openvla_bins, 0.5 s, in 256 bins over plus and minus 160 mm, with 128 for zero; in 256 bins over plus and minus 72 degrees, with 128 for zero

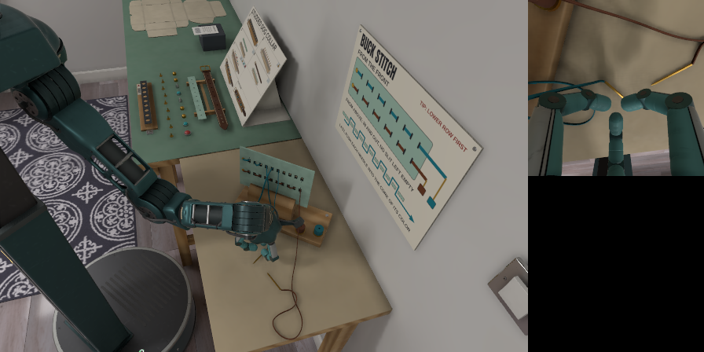R -9 197 981, -4 67 74, -44 65 -61, 16, tips 0 -16 137, 14 8 136, -14 8 137. Base. Camera 889, 4 -67 -74

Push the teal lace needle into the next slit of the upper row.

128 130 131 128 124 125 28 128 128 128 128 128 128 128 128 128 128 128 128
